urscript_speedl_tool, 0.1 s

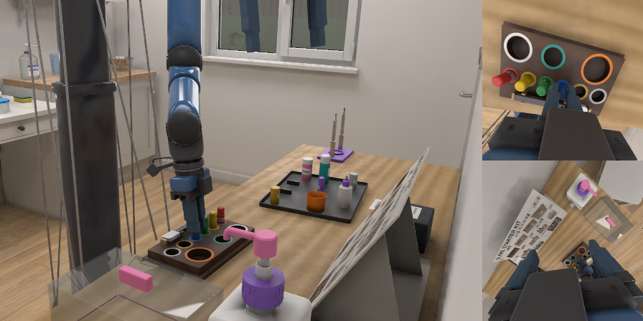R 66 33 694, 13 99 -9, -92 8 -37, 94. L -86 457 961, 13 99 -7, -45 0 -89, 16. Base. Camera 517, 1 30 95, 100 -4 0

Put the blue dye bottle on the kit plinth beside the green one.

speedl(in_tool([0.000, 0.000, 0.000, 0.00, 0.00, 0.00]), a=5) # right
rq_move(0) # right
speedl(in_tool([0.000, 0.000, 0.000, 0.00, 0.00, 0.00]), a=5) # left
rq_move(170) # left
set_base([0.000, 0.000, 0.00])
